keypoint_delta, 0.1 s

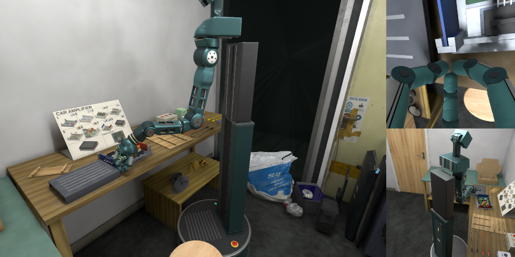R -359 549 882, -30 94 -16, 90 34 28, 6, tips 0 -12 152, 10 6 153, -10 6 153. Base. Camera 1422, 0 35 94, 100 0 0

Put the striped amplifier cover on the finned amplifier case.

R497500481503502506495499502i500500500m500500500 B500500500
